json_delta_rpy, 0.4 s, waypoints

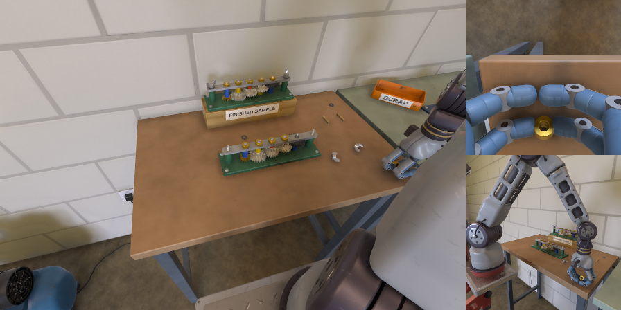R 550 -395 0, 0 0 -100, -2 100 0, 1, tips 18 -13 128, 18 4 126, -18 15 130, -18 -15 130. Base. Head -15 48. Camera 300 169 497, 65 -18 -74, -26 -97 0

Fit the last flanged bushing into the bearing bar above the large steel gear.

{"arm": {"position": {"x": 9.7, "y": 26.3, "z": 68.5}, "rotation": {"roll": 0.1, "pitch": 12.6, "yaw": -18.1}, "thumb": {"thumb_x": 0.0, "thumb_y": -0.1, "thumb_z": 0.0}, "index": {"index_x": 0.0, "index_y": -0.5, "index_z": -0.7}, "middle": {"middle_x": 0.0, "middle_y": -10.8, "middle_z": -5.4}, "ring": {"ring_x": 0.0, "ring_y": 11.2, "ring_z": -5.9}}, "base": {"forward": 0.0, "left": 0.1, "turn_left": 0.0}}
